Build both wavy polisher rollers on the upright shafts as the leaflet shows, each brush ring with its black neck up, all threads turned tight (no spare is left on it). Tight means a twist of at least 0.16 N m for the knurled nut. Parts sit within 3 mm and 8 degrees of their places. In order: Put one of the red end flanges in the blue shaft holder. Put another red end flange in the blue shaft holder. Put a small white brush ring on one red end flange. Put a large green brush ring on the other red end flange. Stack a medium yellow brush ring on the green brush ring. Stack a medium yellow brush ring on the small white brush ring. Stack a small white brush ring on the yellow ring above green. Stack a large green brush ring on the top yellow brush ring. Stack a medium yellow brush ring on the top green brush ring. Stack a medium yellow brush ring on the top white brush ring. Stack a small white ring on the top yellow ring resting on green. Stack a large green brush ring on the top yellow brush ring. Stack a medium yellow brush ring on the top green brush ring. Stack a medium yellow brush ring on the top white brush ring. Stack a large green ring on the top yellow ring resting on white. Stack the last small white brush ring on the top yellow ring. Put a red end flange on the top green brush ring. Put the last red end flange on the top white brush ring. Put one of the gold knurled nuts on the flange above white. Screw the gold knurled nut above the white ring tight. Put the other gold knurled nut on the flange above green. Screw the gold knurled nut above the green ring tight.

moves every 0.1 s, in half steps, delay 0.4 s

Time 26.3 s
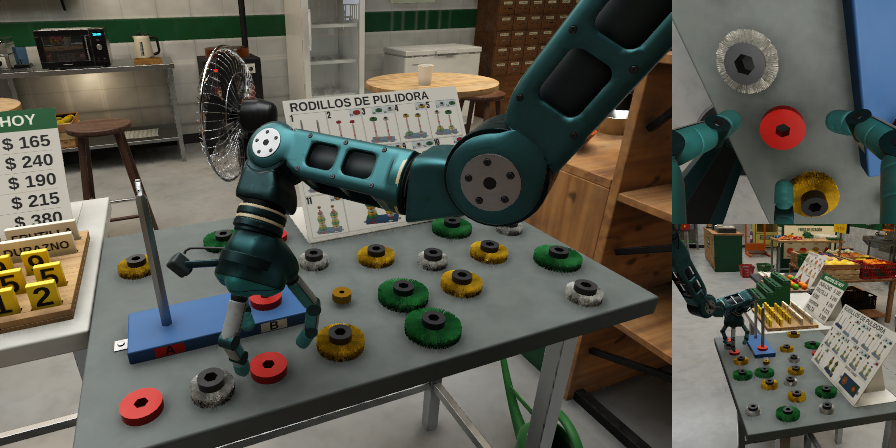C525 R474600380500600500541500591081t500451653i542524652m458524653e538536362

hold
R500504500t500503500i498499500m502499500
R500518500t500509500i493496500m507496500
R500534500t500512500i490494500m510494500
R499536498t500512500i490494500m510494500
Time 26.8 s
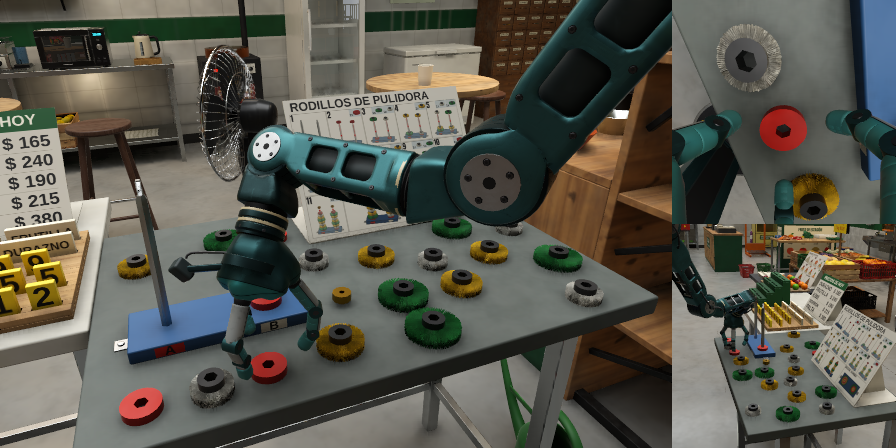C525 R475600380500600500539500592081t500451653i542524652m458524653e538535362

R499528498t500513500i489494500m511494500
R500516500t500513500i489494500m511494500
Rt500513500i489494500m511494500
Rt500501500m505497500
R500500500t500506497i492495496m509495496
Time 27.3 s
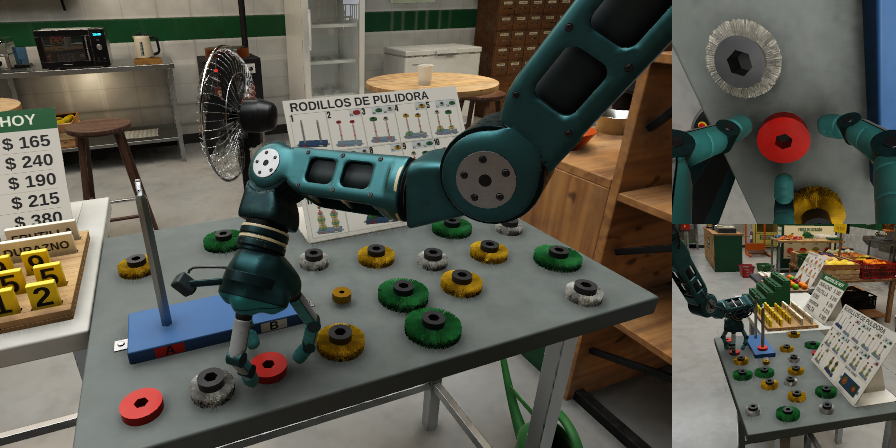C525 R475606380500600500539500592061t500462653i534520653m466520653e537535363

R500482500t500513494i484491492m516491492
R500460500500502500500t500519492i479488489m522487489
R498438501500512500500
R494424502500524500500t500517493m521488490
R488418501499534498500
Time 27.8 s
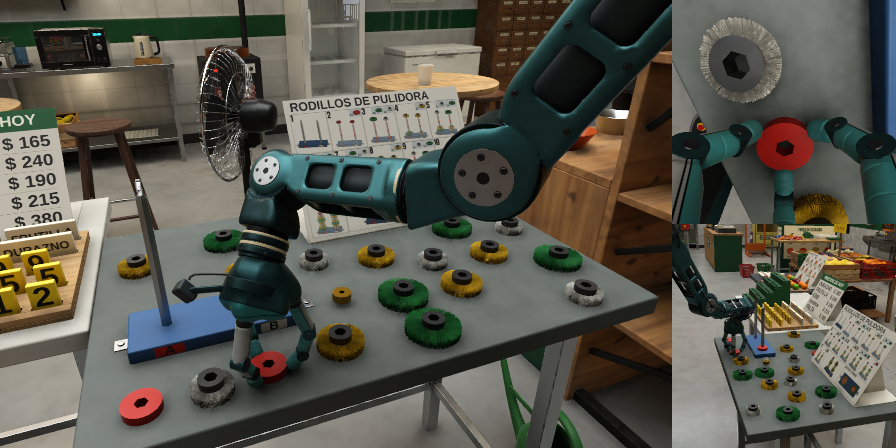C525 R475608380500600500539500592045t500470654i527516654m473516654e536535363

R481418504499538498500
R476418508500538500500
R472420509500538500500
R467426509500538500500
R465428510500538500500
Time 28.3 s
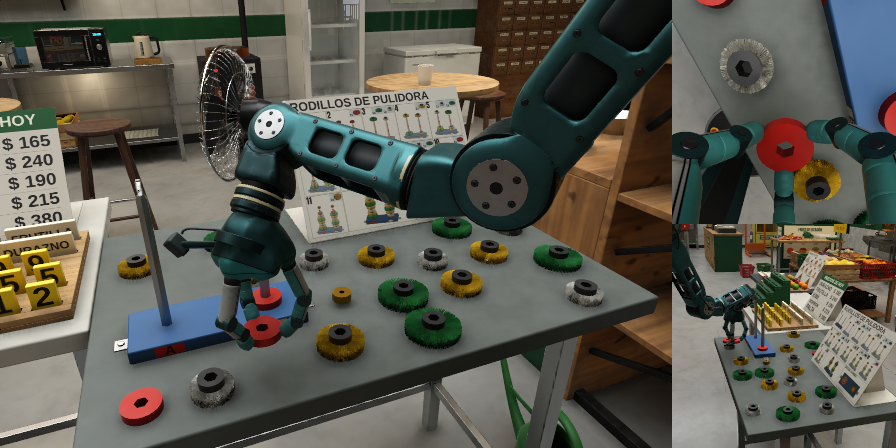C525 R474594380500600500550500587043t500471652i526515652m473515652e539536361

R464428512500540500500
R459430515500540500500
R455432516500538500500
R453434517500538500500
R448438521500538500500
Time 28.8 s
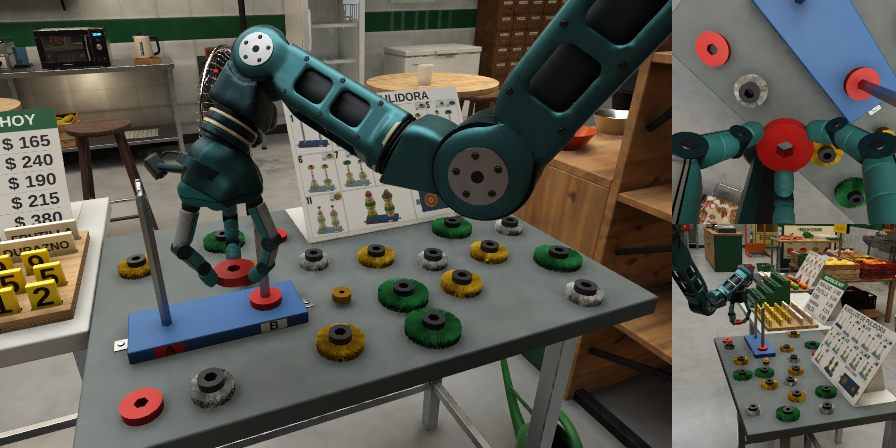C525 R465570382500600500579500561043t500471652i526515652m473515652e534534363

R446442525501538502500
R445452526503536500500
R446462527502534499500
R455474523500526500500
R469484518501518502500
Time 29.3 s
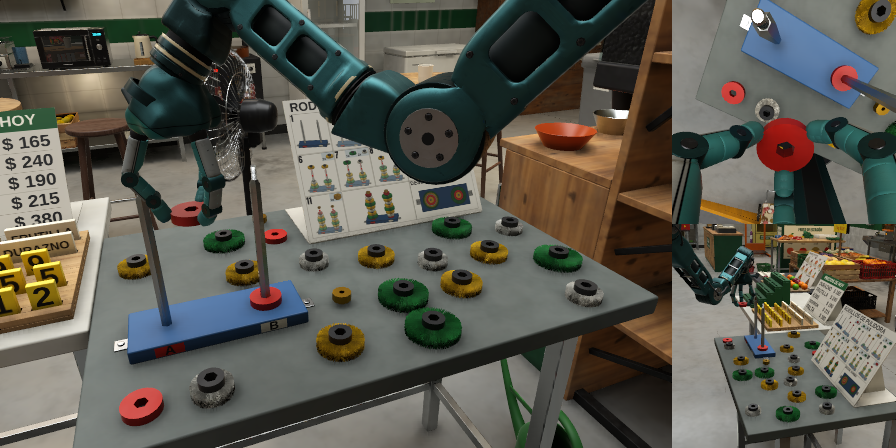C525 R455554386500600500595500532043t500471652i526515652m473515652e522525366

R484494509
R495496504501502502500
hold
hold
R488502514
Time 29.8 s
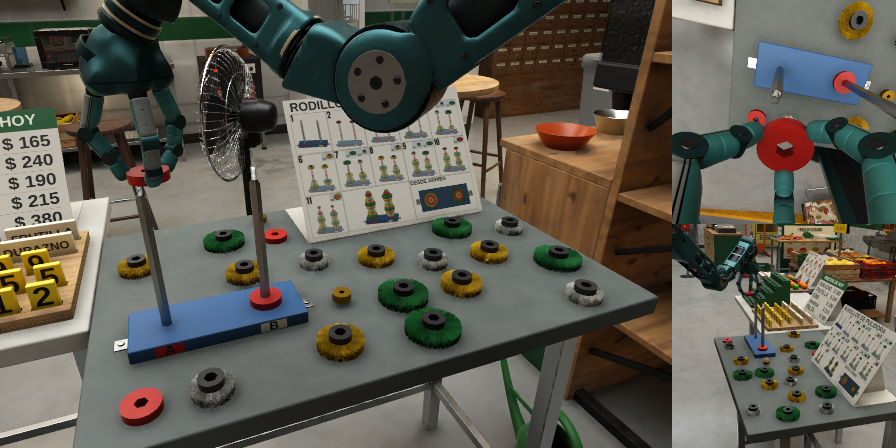C525 R440544393501600500600499501043t500471652i526515652m473515652e512514369

R474504529
R473514530
R479528523
R489536513
R498536504
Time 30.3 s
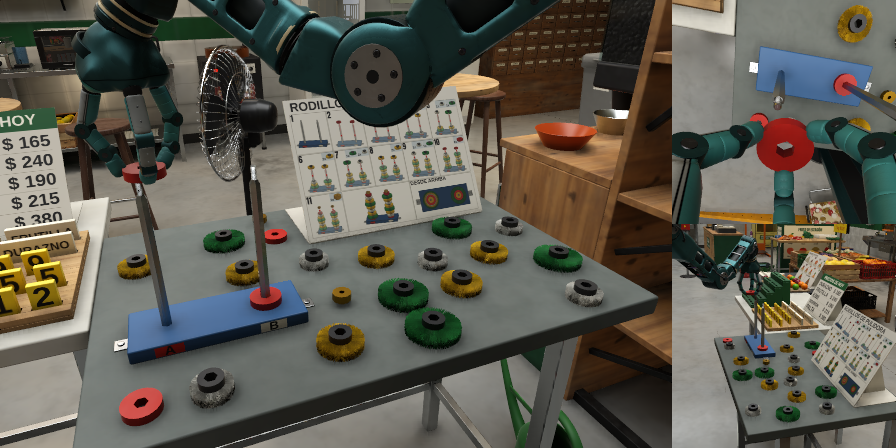C525 R439543395500600500600500500043t500471652i526515652m473515652e511513370

R502538499
R502546499
R500562500
R500574500
R500566500
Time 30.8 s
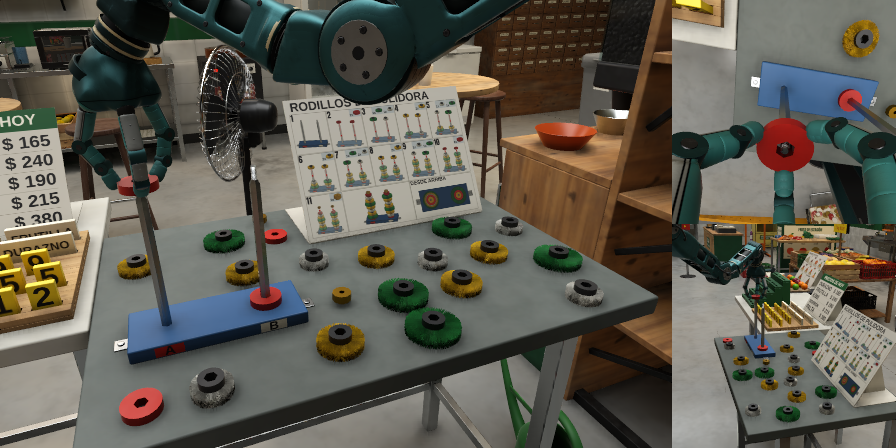C525 R434550400500600500600500500043t500471652i526515652m473515652e509509372

R500548500
R500524500
hold
hold
Rt500513495i484491493m516490493
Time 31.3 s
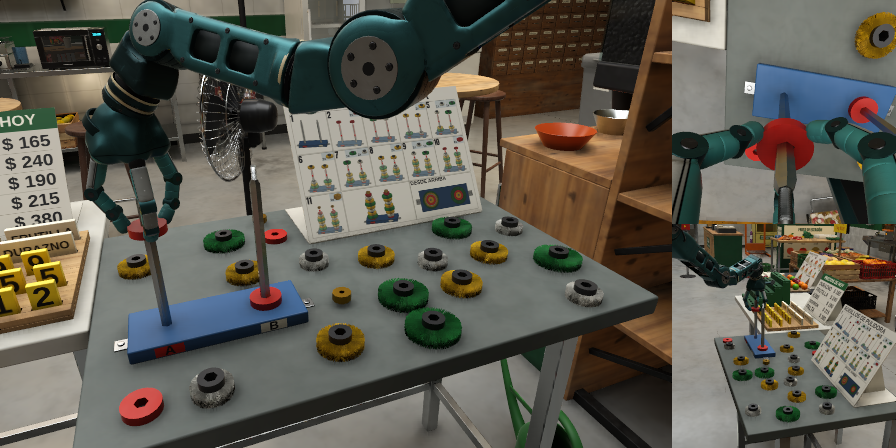C525 R434566400500600500600500500043t500471652i526515652m473515652e511512371

R500498500t500504498i494497498m506497498
Rt500499500i501500500m499500500
Rt500499500
Rt500498500i501501500m499501500
R500496500t500498500i502501500m498501500
R500478500t500494500i505503500m495503500
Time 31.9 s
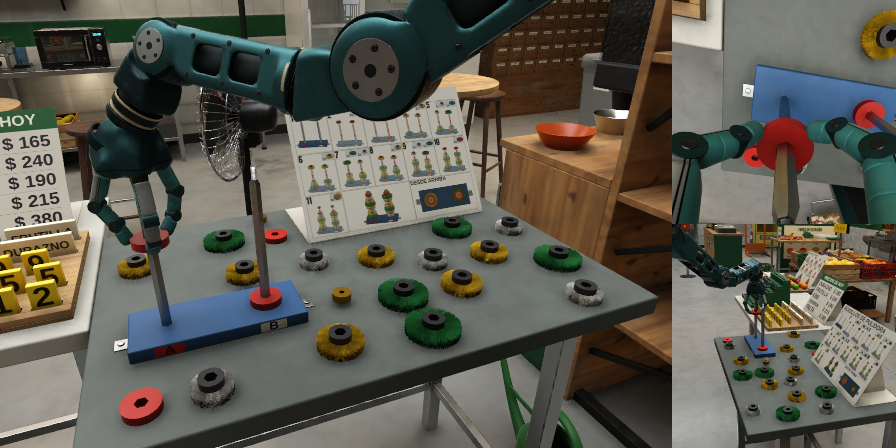C525 R434569400500600500600500500044t500471652i527515652m473516652e511513371

R500454500t500489500i509505500m491505500
R500428500t500485500i513507500m487507500
R504408502t500484500i513508500m487508500
R525406514499510498500m491505500
R551420529499522498500
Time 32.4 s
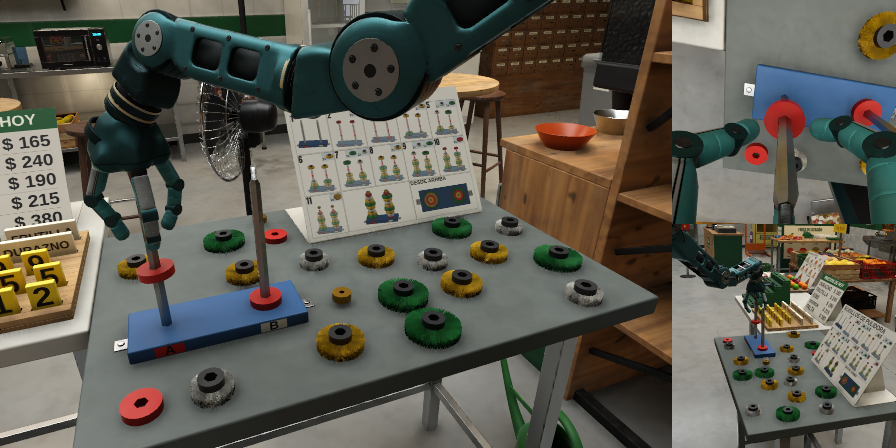C525 R434566400500600500600500500054t500465653i531518653m469518653e511513371

R577444540499526498500
R594470547499526498500
R602492544499526498500
R607508541499526498500
R608520532499526498500
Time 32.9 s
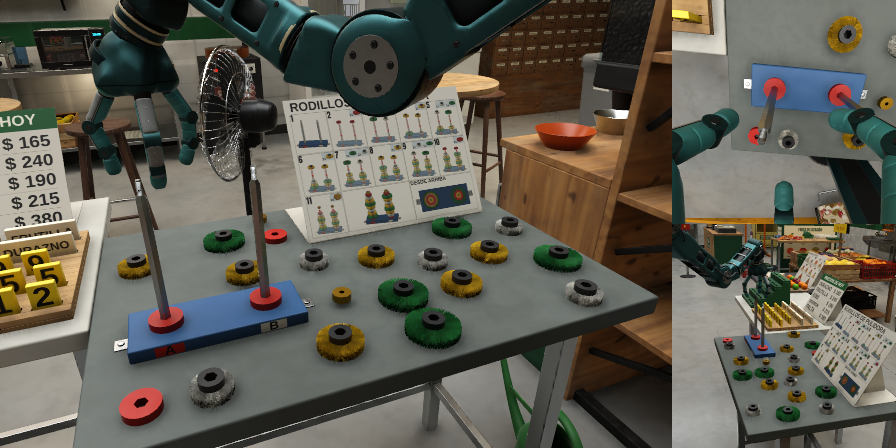C525 R441544404499600501600501490087t500448653i545526653m455526653e512512373

R607528528500526497500
R608534525500526497500
R608538522499526498500
R606540519499524498500
R602542514500524497500
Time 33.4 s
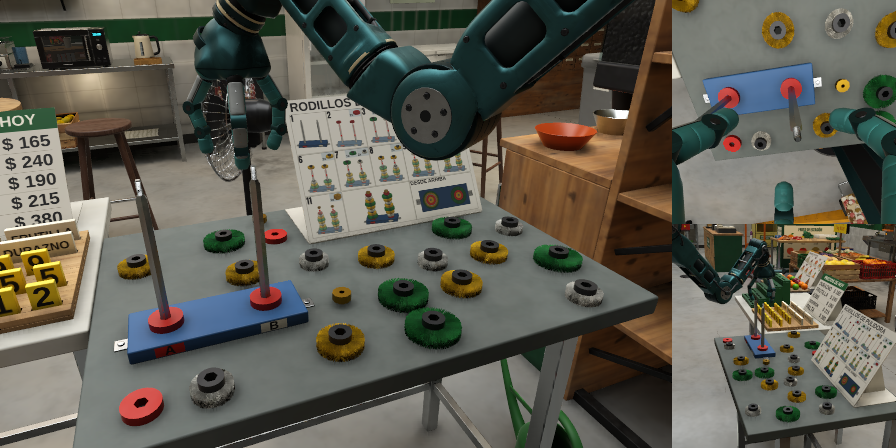C525 R469544414499600500594501467088t500448653i545526653m455526653e527524376

R603546511500524497500
R602548510499524498500
R602548507499524498500
R602548507502526499500
R601548505502526499500
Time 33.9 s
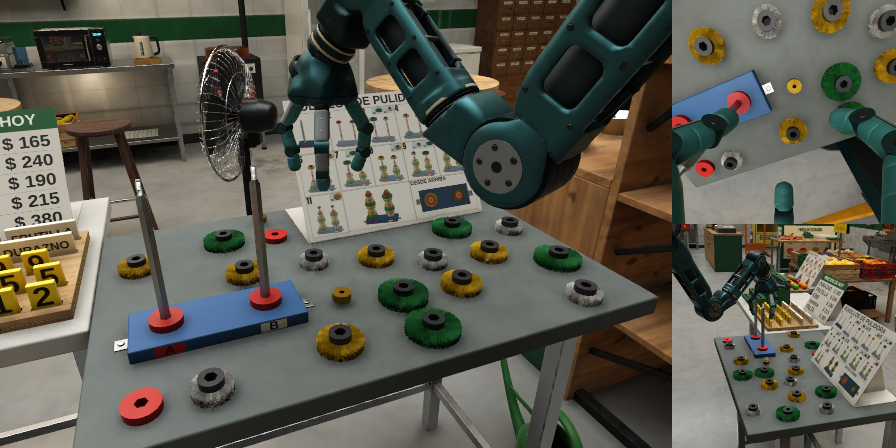C525 R497554419500600500584501446088t500448653i545526653m455526653e545536371

R602548504500524500500
R601548503499524498500
R600548501500526497500
R602548500502526499500
R602548500502526499500
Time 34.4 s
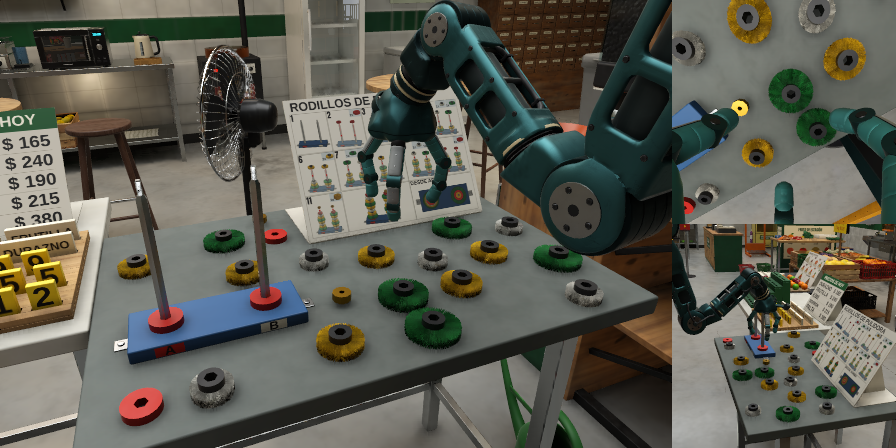C525 R525567421499600500569500428088t500448653i545526653m455526653e562543360

R602548500500526497500
R603548499500526497500
R603546499500526500500
R600546498500526500500
R600546498500526497500
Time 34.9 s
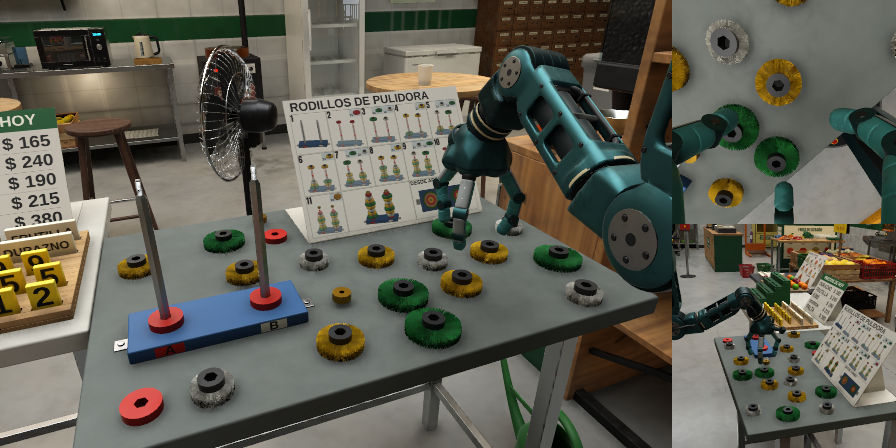C525 R552580422499600500550500414088t500448653i545526653m455526653e571545346

R603544499500524497500
R600540498500520497500
R593536498500518497500
R570528498500514497500
R547520500502508499500
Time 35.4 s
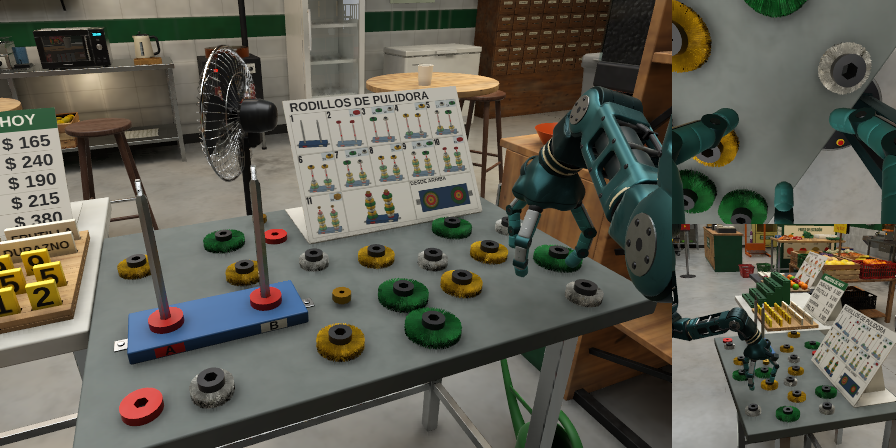C525 R577592421499600500530500405088t500448653i545526653m455526653e572545340

R524510499
R507502500499502498500
hold
hold
R498518501t500503500i498499500m502499500
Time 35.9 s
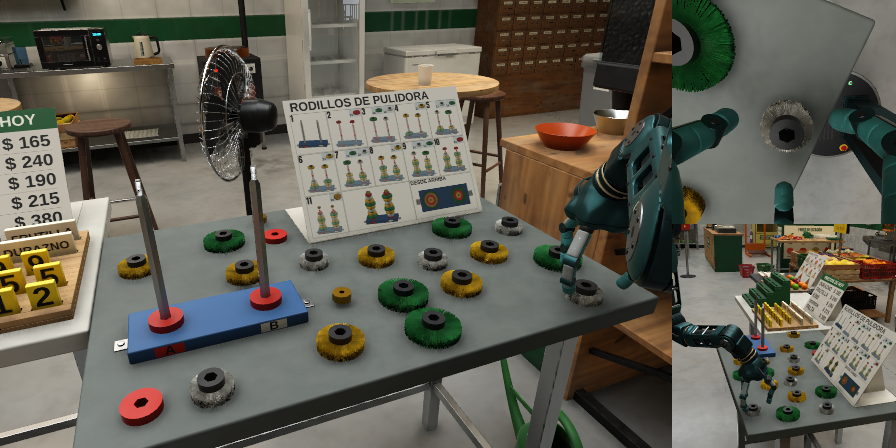C525 R599601420499600500516500401088t500448653i545526653m455526653e573545343

R500534503t500508500i493496500m507496500
R501536502t500512500i490494500m510494500
R500526500t500512500i490494500m510494500
R500514500t500512500i489494500m511494500
R499506498t500513500i489494500m511494500
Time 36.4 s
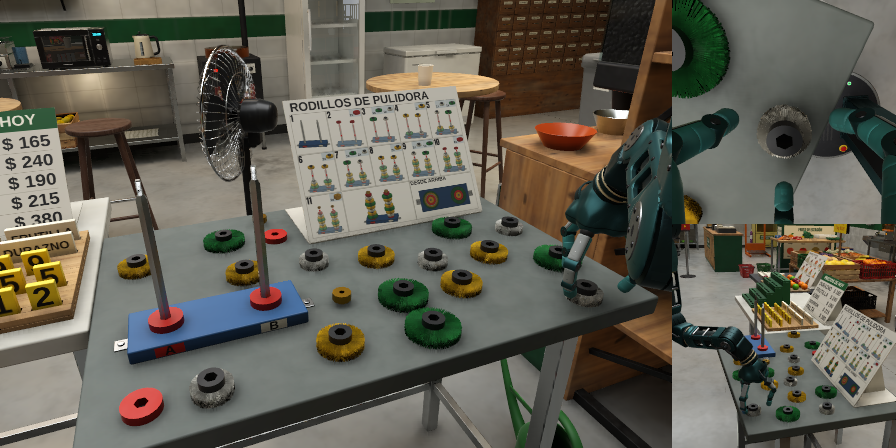C525 R599603420500600499515499401086t500449653i545526653m456526653e573545344

Rt500513500i489494500m511494500
R500496500t500505500
R500480500t500506497i491495496m509495496
R497458500500498500500t500512494i483490492m517490492
R484432499500490500500t500517492i478487489m522487489
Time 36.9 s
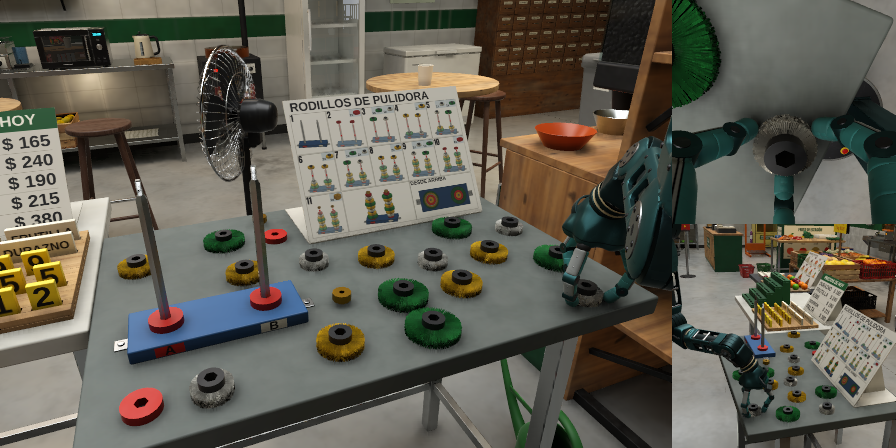C525 R599608421500600500515500401052t500467653i531518653m470517653e573545344

R468414496500484500500
R444414494500478500500t500516494i479488491
R424422494500474500500m521488491
R409432495498472501500
R404442494498472501500
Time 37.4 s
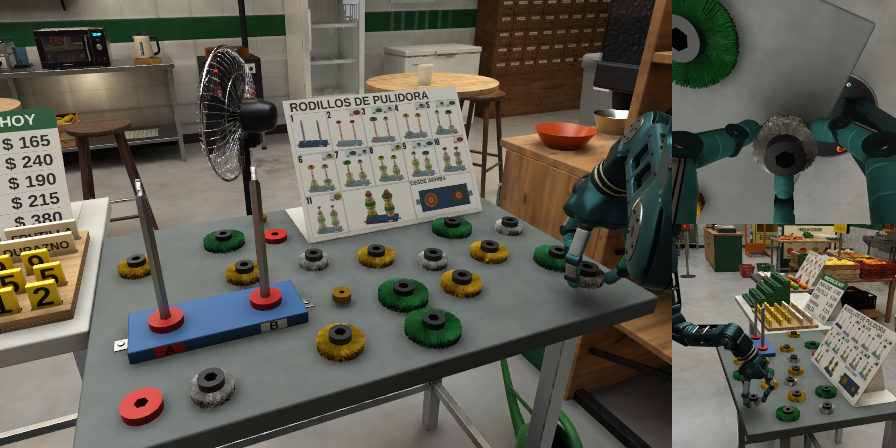C525 R597597421500600500520500402049t500468652i529517652m471517653e573545343

R399448495498474501500
R396450494500474503500
R395452495500472503500
R393454497498472501500
R393456497498474501500
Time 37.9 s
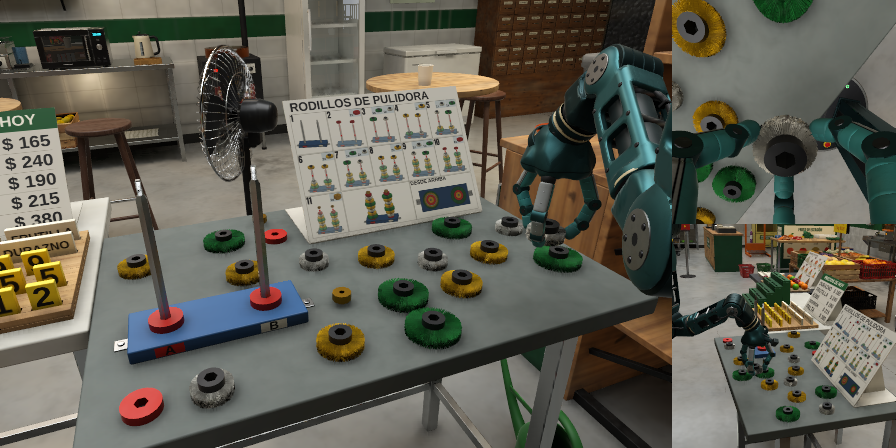C525 R575578419501600500542500409049t500468652i529517652m471517653e572545342

R393458497500474503500
R393458497500474503500
R392456495498474501500
R394456494498474501500
R395456495500472503500
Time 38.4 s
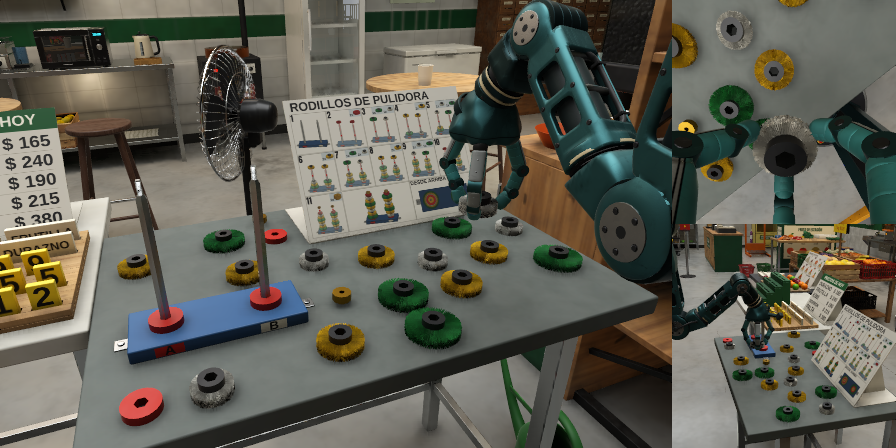C525 R550567418501600500561500421049t500468652i529517652m471517653e571545349

R395456495500474503500
R395456495498474501500
R394460494498474501500
R392462495500474500500
R392466495501472502500
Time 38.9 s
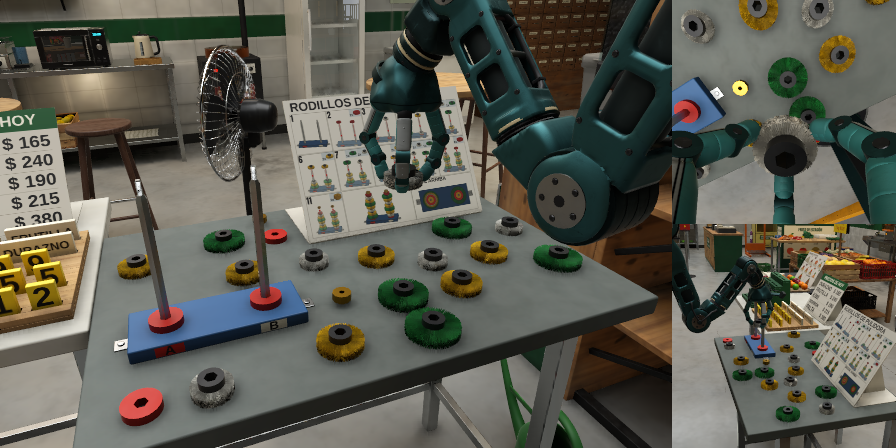C525 R519554416500600500580500440049t500468652i529517652m471517653e560542363

R391472493500472503500
R394484494500474503500
R402492495501478502500
R425500496501484502500
R450504497500488503500
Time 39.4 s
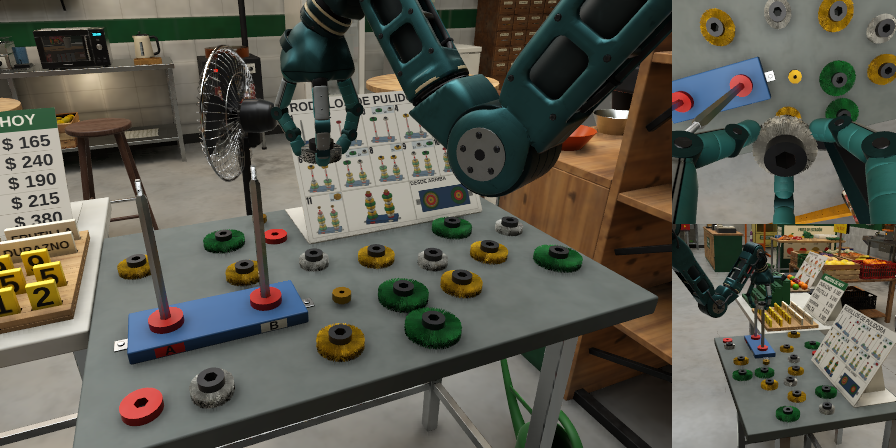C525 R490544414501600500592499462049t500468652i529517652m471517653e541533373

R477504499
hold
R501498502
hold
R500500500
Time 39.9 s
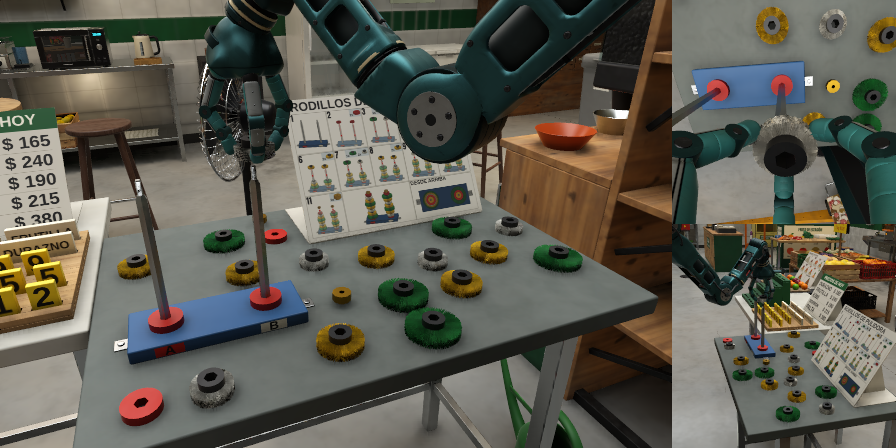C525 R470543413501600500597499477049t500468652i529517652m471517653e529525376

hold
R499504498500502500500
R497512500500504500500
R498522501500506500500
R500528500
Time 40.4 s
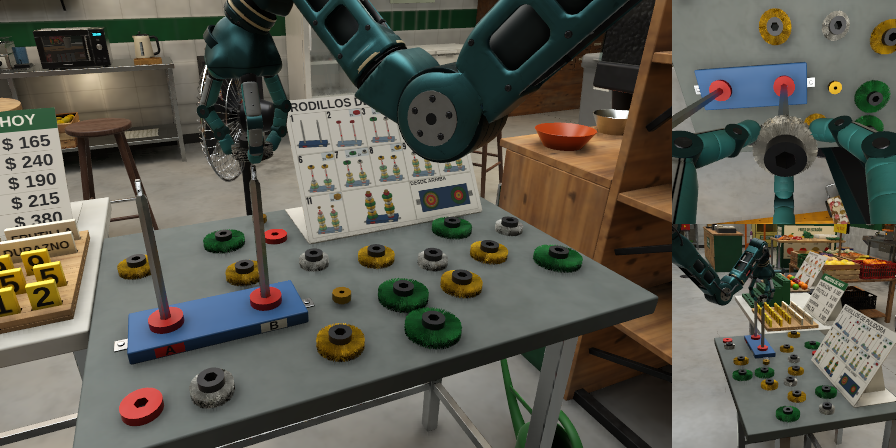C525 R470543413500600500597500477049t500468652i529517652m471517653e528525376

R500532500
R500534500
R500538500
R500542500
R500552500
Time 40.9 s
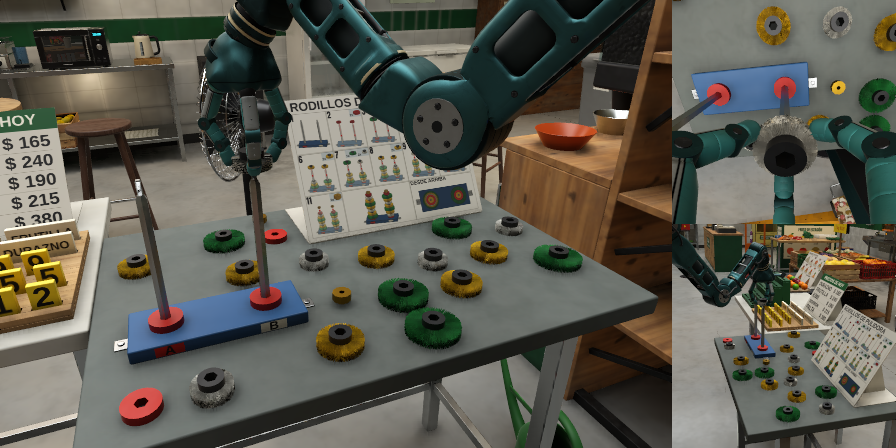C525 R469548413500600500597500474049t500468652i529517652m471517653e530526375

R500566500
R500566500
R500550500
R500528500
R500512500
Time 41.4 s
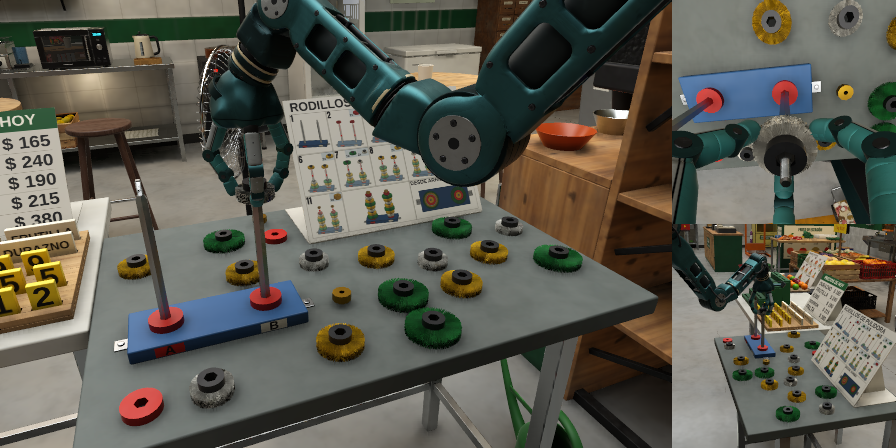C525 R469560413500600500597500474049t500468652i529517652m471517653e533530372

hold
hold
hold
R500498500t500508498i489494496m511494496
Rt500499500i499500500m501500500
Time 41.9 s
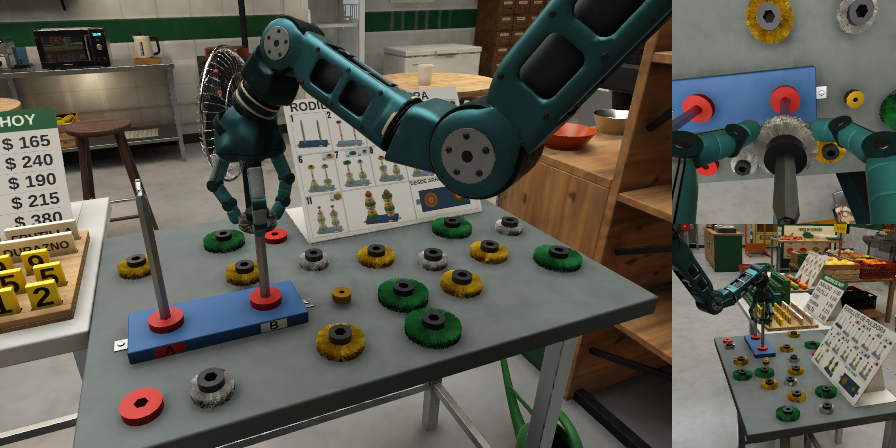C525 R469570413500600500597500474049t500468652i529517652m471517653e536532370

R500498500i501500500m499500500
Rt500499500i501501500m499501500
Rt500499500i501501500m499501500
R500496500t500498500i502501500m498501500
R500480500t500491500i507504500m493504500
R500460500t500486500i511506500m489506500
R500434500t500482500i514508499m486508499
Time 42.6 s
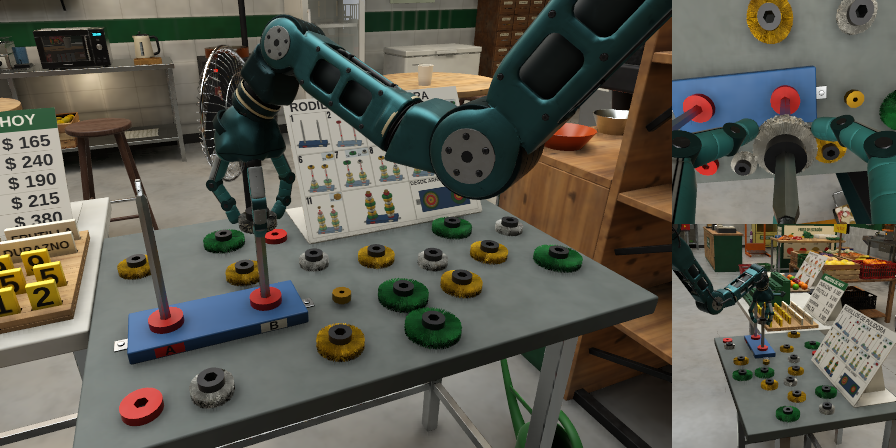C525 R469569413500600500597500474054t500466652i531518653m469518653e536532370

R503414498500498500500t500482500i516509499m484509499
R519416479500492500500t500482500i516509500m483510500
R538434457499486498500t500487500i512507500
R561476445499484498500
R577514443499486498500
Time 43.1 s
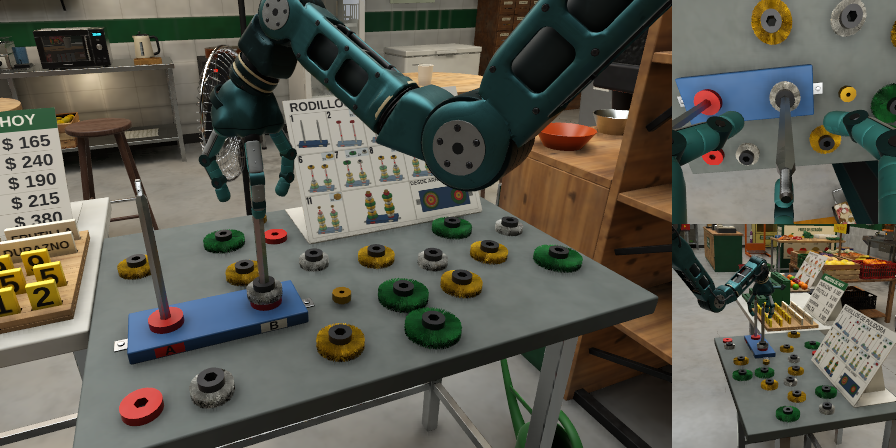C525 R469559413499600500597501474082t500450652i543525653m458525653e534530371

R586544452499490498500
R583560464499494498500
R581570475
R578572485499498498500
R577576490
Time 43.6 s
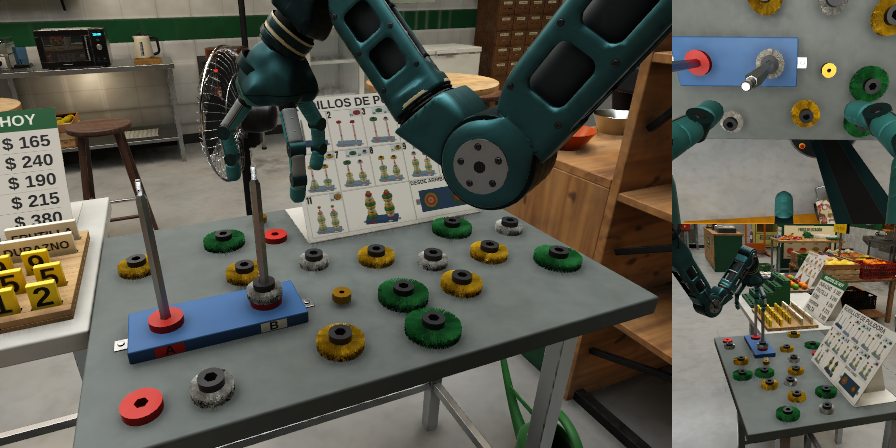C525 R483550401499600501599501486115t500434653i557533652m443533653e539534368

R575578494
R574578500
R574578503
R572578507
R572578509
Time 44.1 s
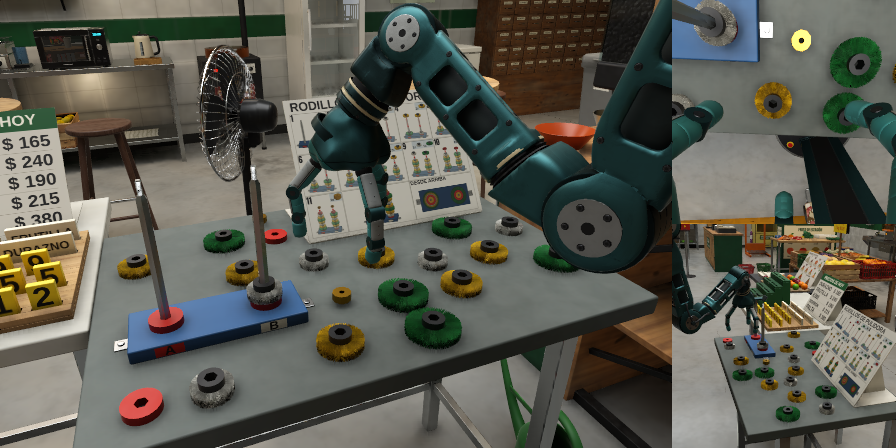C525 R505569396499600500599500488115t500434653i557533652m443533653e560544354

R567576510
R560570511502498499500
R547552510502496499500
R533534508500496500500
R516516505
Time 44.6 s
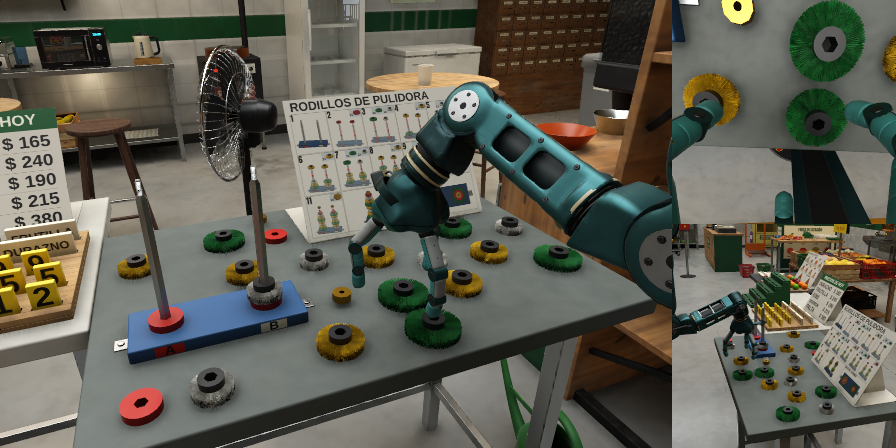C525 R524590398499600500599501488115t500434653i557533652m443533653e573545340

hold
hold
R499518498t500505500i497499500m501499500
R500534500t500511500i493496500m506496500
R500536500t500513500i489494500m509495500
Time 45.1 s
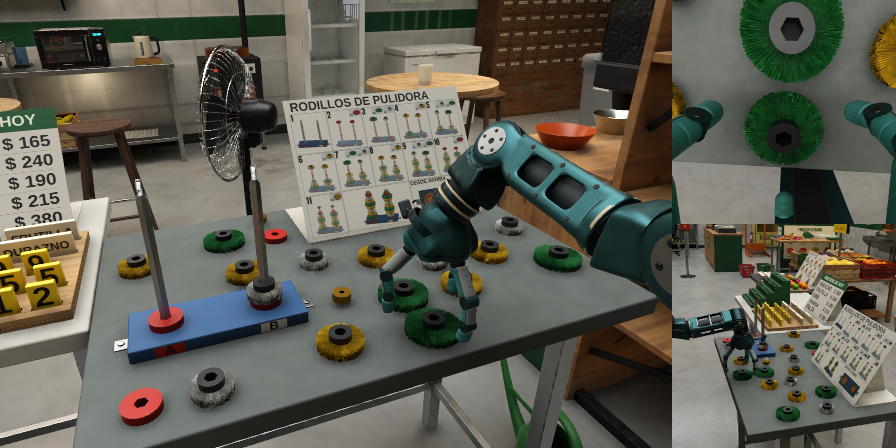C525 R534601400499600500600501490115t500434652i557533652m443533653e574545336

R498526501i489494500m509495500
R500514500i489494500m509495500
R500506500t500502500i490494500m510494500
Rt500503500i490494500m510494500
R500496500t500506500i491495500m510494500
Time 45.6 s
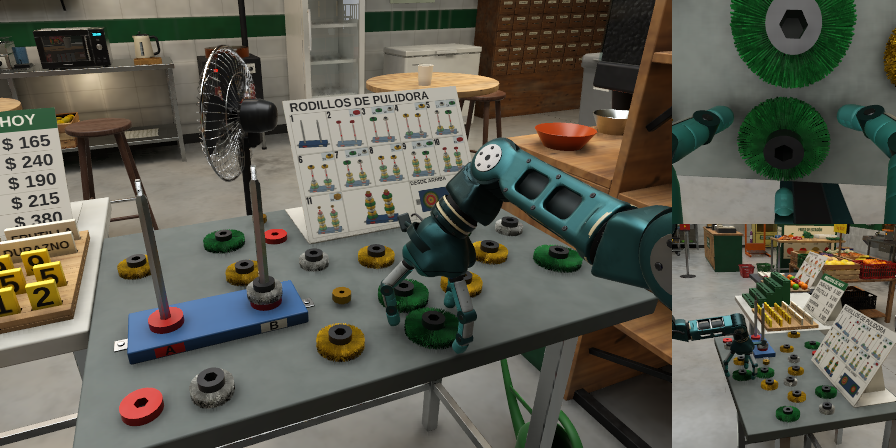C525 R533607400500600500600500490097t500445653i549528652m449529653e574545336

R500478500t500511500i501500500m500500499
R497458500t500506499i493496498m507496498
R486432498t500511498i484491496m516491496
R472412496t500514497i476486493m526485493
R452408496i478488493
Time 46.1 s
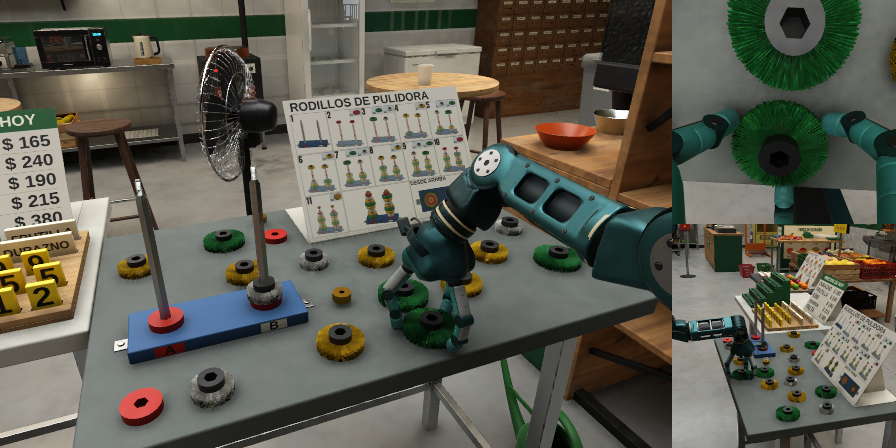C525 R533607400500600500600500490079t500449653i539522653m459524653e574545337

R435414493m525486494
R421420491i478489494
R414426491i478489494m524487494
R411430491i478489494m524487494
R410432492i478489494m524487494
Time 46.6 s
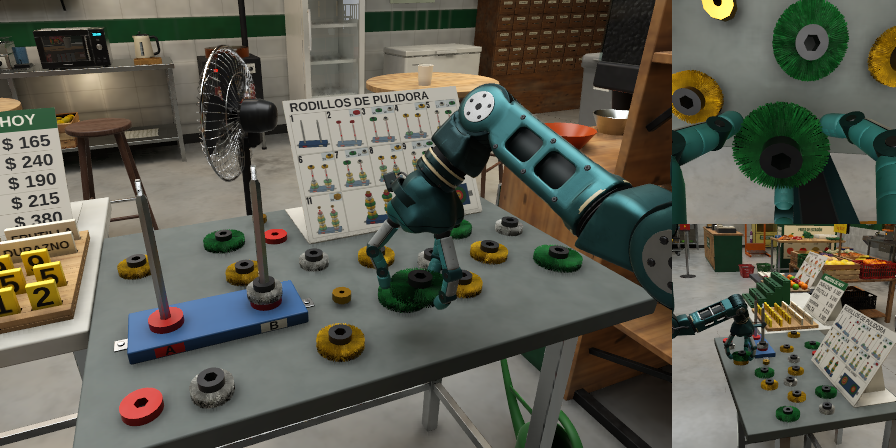C525 R528589399500600500600501490076t500452652i537522652m458524652e573545339

R407434492500498500500i478489494m525487494
R407438492i478489494m525487494
R407440492i478490494m525487494
R405440493498502501500i478490494m524487494
R404440494i478490494m524487494
